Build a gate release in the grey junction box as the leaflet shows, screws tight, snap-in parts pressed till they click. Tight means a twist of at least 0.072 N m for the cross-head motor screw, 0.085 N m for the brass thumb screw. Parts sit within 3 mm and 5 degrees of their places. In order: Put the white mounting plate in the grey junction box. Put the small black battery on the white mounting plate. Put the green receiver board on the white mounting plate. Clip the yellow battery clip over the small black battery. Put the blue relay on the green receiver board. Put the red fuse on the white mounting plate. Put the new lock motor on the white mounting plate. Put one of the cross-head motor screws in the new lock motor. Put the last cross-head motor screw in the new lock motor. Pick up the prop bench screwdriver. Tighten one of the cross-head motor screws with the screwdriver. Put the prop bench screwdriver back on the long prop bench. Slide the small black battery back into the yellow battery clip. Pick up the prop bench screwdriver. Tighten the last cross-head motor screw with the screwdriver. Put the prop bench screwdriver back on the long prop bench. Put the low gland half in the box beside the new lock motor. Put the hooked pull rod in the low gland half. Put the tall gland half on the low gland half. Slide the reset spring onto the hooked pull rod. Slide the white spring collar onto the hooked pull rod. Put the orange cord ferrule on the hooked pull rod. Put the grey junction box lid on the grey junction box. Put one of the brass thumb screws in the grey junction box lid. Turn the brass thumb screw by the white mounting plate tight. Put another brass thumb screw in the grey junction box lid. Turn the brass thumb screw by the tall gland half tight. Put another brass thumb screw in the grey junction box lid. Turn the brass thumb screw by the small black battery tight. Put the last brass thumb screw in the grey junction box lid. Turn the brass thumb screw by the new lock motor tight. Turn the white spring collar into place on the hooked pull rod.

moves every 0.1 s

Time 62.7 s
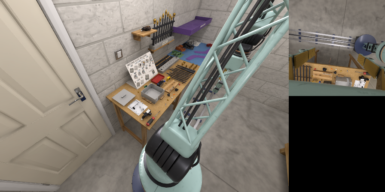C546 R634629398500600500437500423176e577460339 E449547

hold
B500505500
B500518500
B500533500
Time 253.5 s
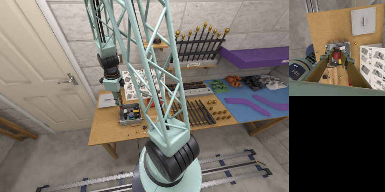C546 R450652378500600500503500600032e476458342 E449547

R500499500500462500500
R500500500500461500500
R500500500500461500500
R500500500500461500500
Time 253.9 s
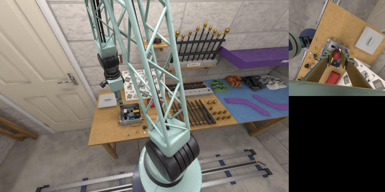C546 R450652378499600500446499584032e476458342 E449547

R500500500500461500500
R500500500500461500500
R500500500500462500500
R500500500500462500500
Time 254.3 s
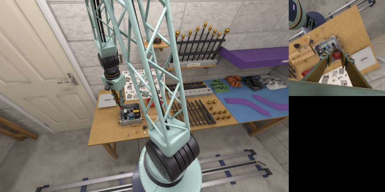C546 R450652378499600500408499539032e476458342 E449547

R500500500500461499500
R500500500500461499500
R500500500500461500500
R500500500500461500500
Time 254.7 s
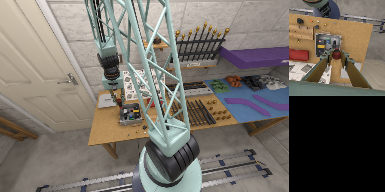C546 R450652378500600500402500480032e476458342 E449547

R500500500500460500500
R500500500500465499500
R501499500500480499500
hold
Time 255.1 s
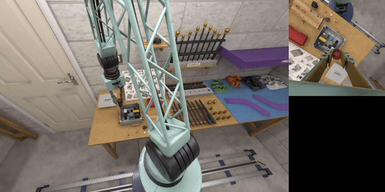C546 R450652378500600500418500443032e476458342 E449547

R500500500
R499501500500500500500
hold
R500500500
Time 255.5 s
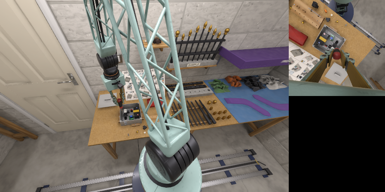C546 R450652378501600500418500442032e476458342 E449547

R500500500500495500500
R500500500500479500500
R500500500500465500500
R500500500500460500500
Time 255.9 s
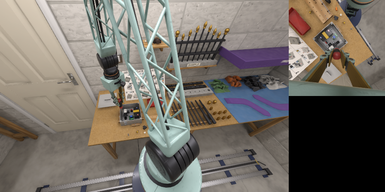C546 R450652378501600500445500417032e476458342 E449547

R500500500500459500500
R500500500500459500500
R500500500500460500500
R500500500500459500500
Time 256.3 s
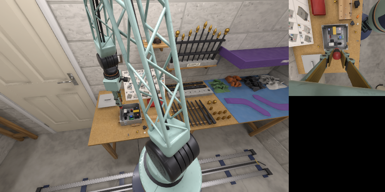C546 R450652378501600500505500400032e476458342 E449547

R500500500500459500500
R500500500500459500500
R500500500500460500500
R500500500500460500500
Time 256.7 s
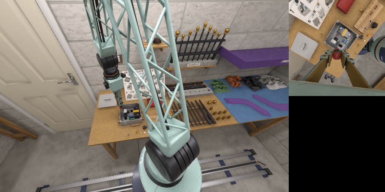C546 R450652378501600500563500422032e476458342 E449547

R500500500500464500500
R500500500500480500500
R500501500
R500503500
